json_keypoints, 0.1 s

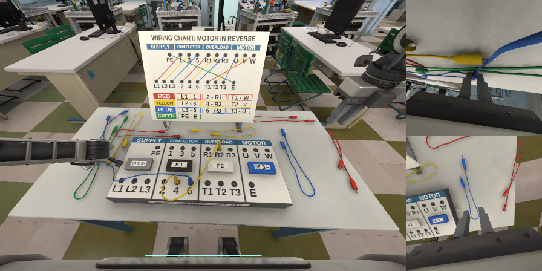R 411 -399 216, 0 0 -100, 1 -100 0, 21. L 411 445 16, 34 64 -69, -88 47 0, 13. Base. Head 0 50. Camera 116 -1 494, 64 0 -77, 0 -100 0
{"right": {"points": [410.9, -399.2, 336.0, 410.8, -378.0, 216.1, 411.1, -419.4, 215.9]}, "left": {"points": [369.5, 368.3, 98.4, 396.2, 452.8, 15.7, 425.7, 437.0, 15.9]}, "base": [0.0, 0.0, 0.000], "head": [0.000, 0.873]}

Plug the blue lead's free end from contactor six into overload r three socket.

{"right": {"points": [411.5, -398.7, 335.9, 411.3, -377.6, 216.0, 411.6, -419.0, 215.9]}, "left": {"points": [369.6, 369.0, 95.5, 396.7, 452.6, 12.3, 424.6, 437.6, 12.3]}, "head": [-0.003, 0.872]}
